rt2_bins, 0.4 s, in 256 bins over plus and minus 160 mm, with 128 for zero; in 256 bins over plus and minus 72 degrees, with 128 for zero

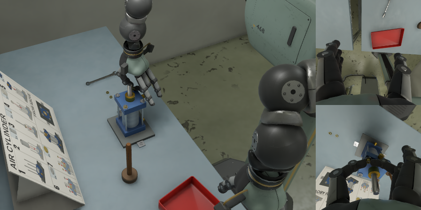R 489 -194 157, 0 1 -100, -49 87 1, 7, tips 0 -13 129, 23 83 143, 0 12 131, -23 84 143. L 536 401 340, 0 0 -100, 0 -100 0, 126, tips 0 76 145, 23 -74 147, 0 -74 147, -23 -74 147. Base. Camera 866 606 996, -35 -60 -72, -88 47 4

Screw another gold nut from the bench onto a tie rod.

0 128 128 128 128 128 213 240 128 128 128 128 137 123 128 128 128 128 133 124 128 128 128 128 128 128 0 128 128 128 128 128 128 128 128 128 128 128 128 128 128 128
